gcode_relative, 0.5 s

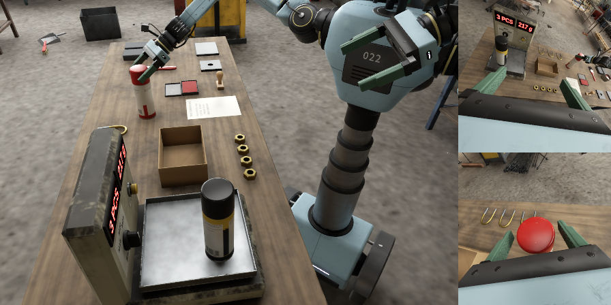R 346 -706 180, 74 -32 -60, -40 -92 0, 90. L 393 35 433, 48 -72 -51, -76 -62 16, 110. Camera 1009 189 705, -62 -46 -64, -60 80 0

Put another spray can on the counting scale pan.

T1 G91 G1 X2.7 Y0.8 Z-30.6 A-0.8 B0.2 C19.9 S90.1
